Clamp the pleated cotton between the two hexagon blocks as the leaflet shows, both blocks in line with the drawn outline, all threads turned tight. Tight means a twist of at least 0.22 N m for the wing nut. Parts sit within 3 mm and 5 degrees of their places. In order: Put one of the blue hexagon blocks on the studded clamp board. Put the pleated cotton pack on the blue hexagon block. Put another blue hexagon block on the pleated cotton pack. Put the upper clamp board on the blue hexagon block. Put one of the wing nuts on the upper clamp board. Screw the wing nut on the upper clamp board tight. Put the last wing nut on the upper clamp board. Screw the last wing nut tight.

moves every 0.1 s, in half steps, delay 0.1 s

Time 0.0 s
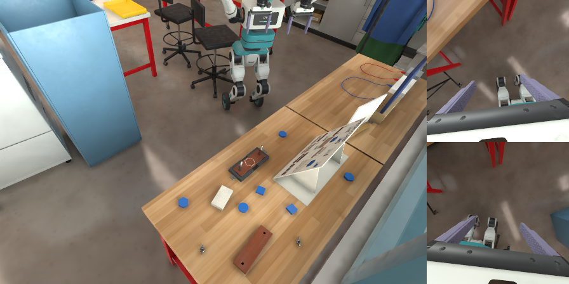C548 R588675665500600500402500480128e525622704 L663678677500600500402500480128e710623734

hold
B501500499
B505500495
B511500491
B516500486
B521500481
B527499476
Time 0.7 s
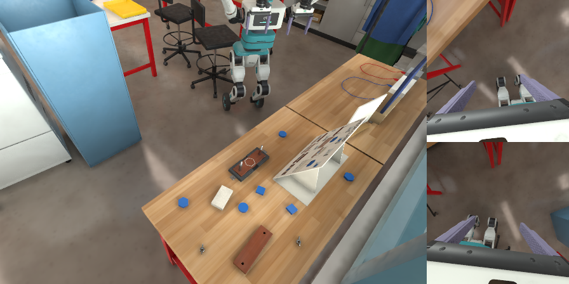C548 R586675661500600500401500484128e524622701 L661678670500600500401500484128e710623724

B532499472
B536499468
B540499464
R498500500 L498500500 B545498460
B549498457
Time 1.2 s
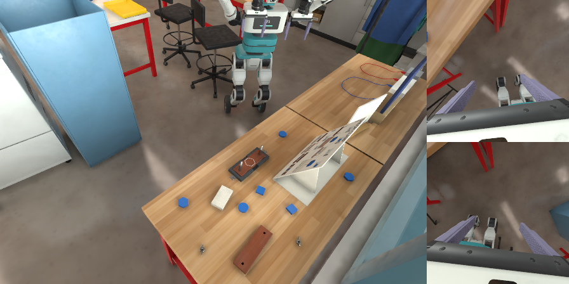C548 R575675646500600500400500496128e518622692 L651678646500600500400500496128e705623691

B553498453
B556497450
L500500498 B559497447
B563497444
B566497441
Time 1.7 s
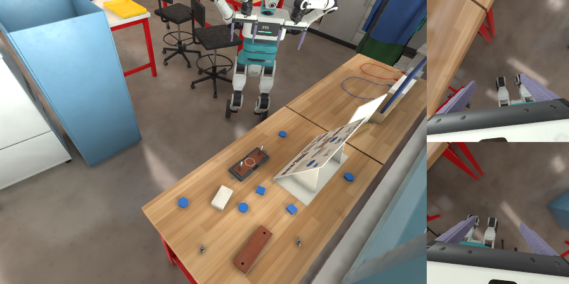C548 R555675624500600500401500514128e507622680 L629678610500600500401500514128e690623643

B568496439
L498500500 B569496438
B571496436
B572495435
B574495434
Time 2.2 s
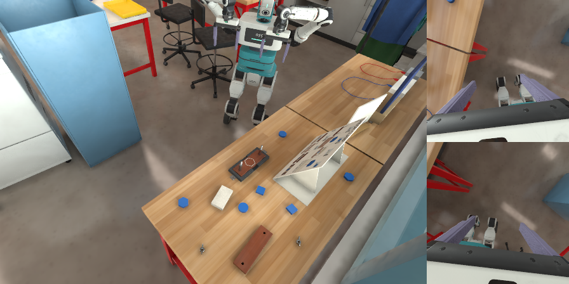C548 R524675603500600500407500537128e491622669 L593678572500600500407500537128e660623589

B574495434
B574496434
B574496434
B573496435
B572496436
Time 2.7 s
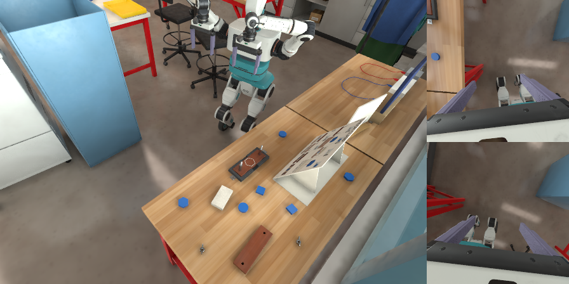C548 R487675589500600500419500559128e471622662 L546678542500600500419500559128e615623542

B571496437
B569496438
B567496440
B565496442
B562497444
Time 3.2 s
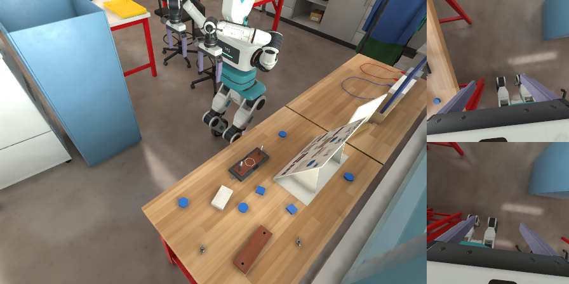C548 R450675585500600500436500576128e452622659 L497678526500600500436500576128e564623510

B558497447
B555497451
B552498454
B548499458
B543499461
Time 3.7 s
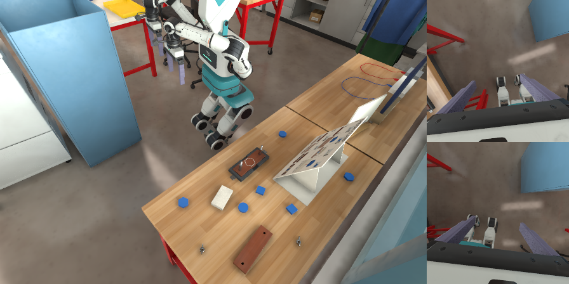C548 R421675589500600500451500587128e437622661 L455678521500600500451500587128e520623493

B539498465
B534499469
L502500500 B529499474
B524500478
B520500483
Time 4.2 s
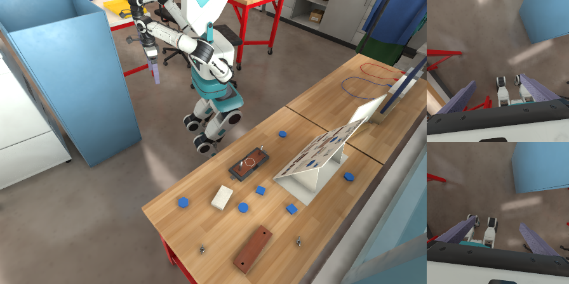C548 R403675594500600500462500593128e428622663 L429678522500600500462500593128e492623487

R502500498 B515500487
B509500492
hold
B503500502
B508500509
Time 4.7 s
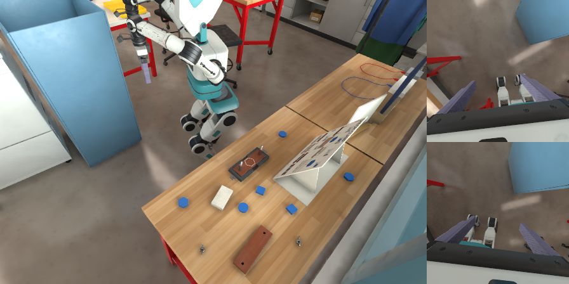C548 R398675595500600500465500594128e425622663 L421678523500600500465500594128e485623486

B515500516
L497502496 B521500523
B527501530
B532501536
B538501542
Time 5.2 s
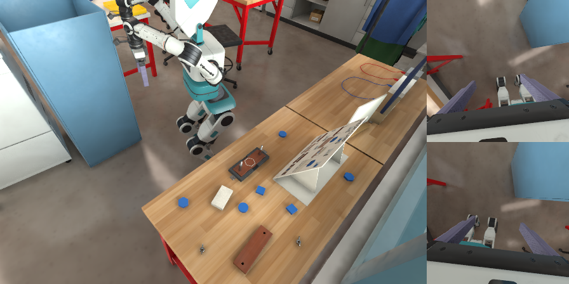C548 R388675582500600500458500591128e408622650 L418678512500600500458500591128e484623479

R498500498 B543502548
L500500498 B548503554
B552503559
B556503564
B560504568
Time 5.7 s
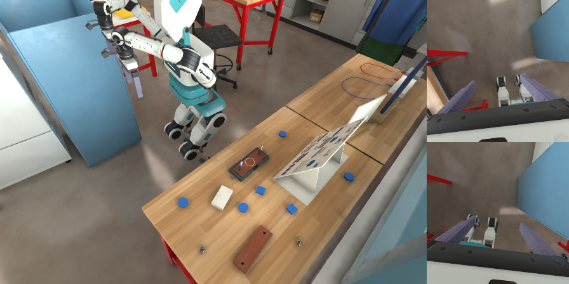C548 R369675547500600500440500580128e374622616 L412678484500600500440500580128e484623465

B564504571
R501500496 L502502498 B566504575
B568505578
R502500500 B570505580
B572505581
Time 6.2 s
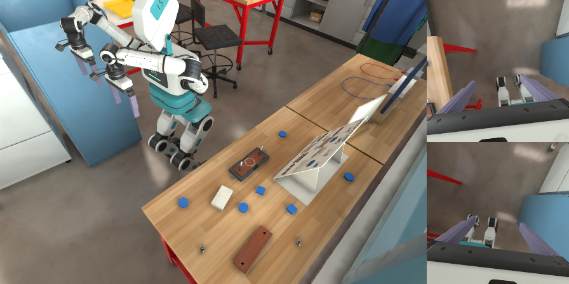C548 R356675493500600500420500560128e340622559 L415678445500600500420500560128e489623446

B573506582
B573506582
B573505582
B572505581
B570505579
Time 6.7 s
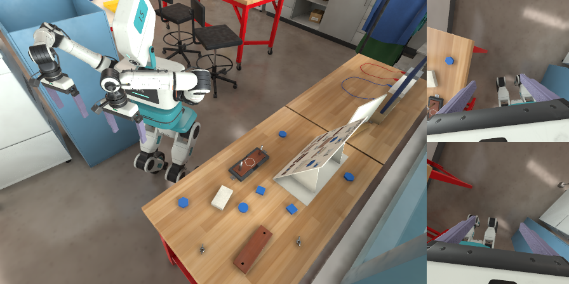C548 R359675431500600500406500533128e323622489 L429678404500600500406500533128e500623428

B568505577
B566505575
B564505572
B561504569
B557503564
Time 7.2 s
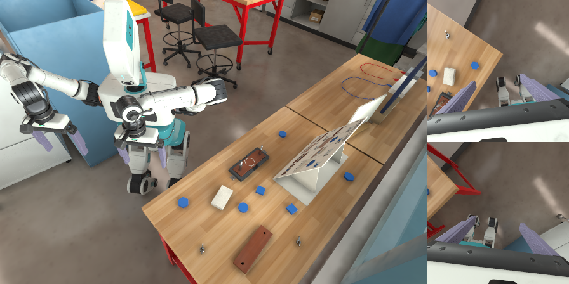C548 R378675378500600500400500505128e328622425 L454678372500600500400500505128e515623415

B552502559
B548502554
B543502549
B538502543
R498500502 B532501537
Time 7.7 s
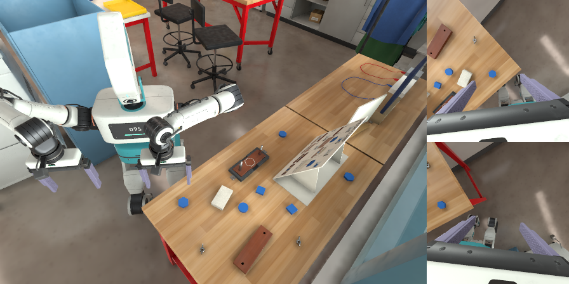C548 R402675344500600500401500484128e342622382 L477678353500600500401500484128e527623409

L498498500 B527501530
B521500524
L498500500 B515500517
R498498502 B508500510
hold
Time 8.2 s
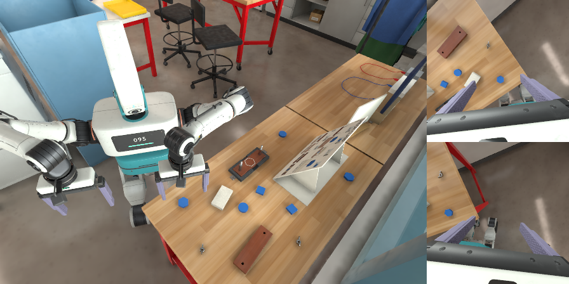C548 R414675330500600500403500475128e349622365 L488678347500600500403500475128e532623407

hold
hold
hold
R506500497503492492500
R511500494506486481500
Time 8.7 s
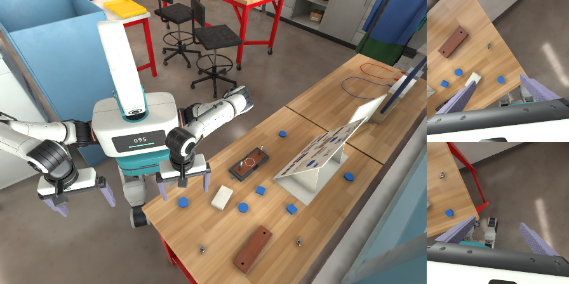C548 R415675331501600500404501474128e348622365 L488678347500600500403500474128e532623407

R513500494509482477500
R515500494507482477500
R515498494505484479500
R511498494506486481500
R508500497504490487500
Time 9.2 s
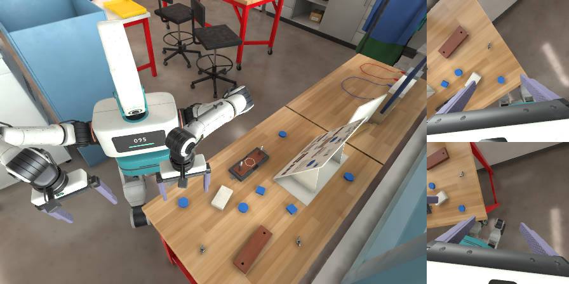C548 R418675329520598508411522460128e342629361 L488678347500600500403500474128e532623407

R504500497501496494500
hold
hold
hold
L494512515500504500460
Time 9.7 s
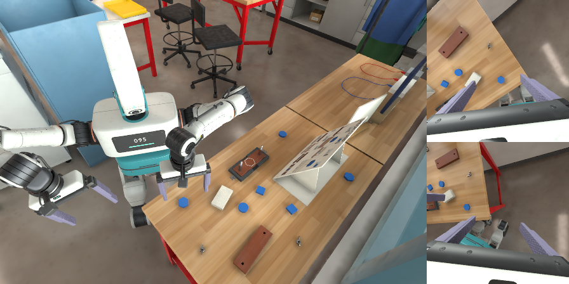C548 R419675329524597510414526457128e341630360 L488678347500600500403500474128e532623407

L488524532500508500460
L482540549500510500460
L478556559500514500500
L478570559502514500460e525510519
L480576551502512502467e520512512
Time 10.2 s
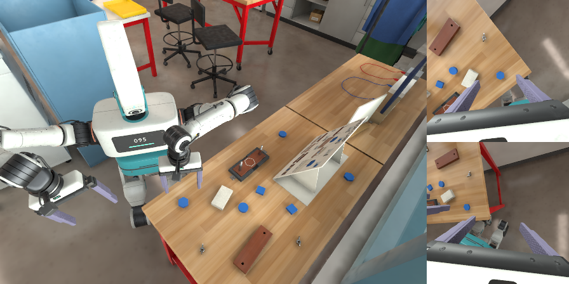C548 R419675329524597510413526457128e341630360 L484690360501600500401501485086e538625412

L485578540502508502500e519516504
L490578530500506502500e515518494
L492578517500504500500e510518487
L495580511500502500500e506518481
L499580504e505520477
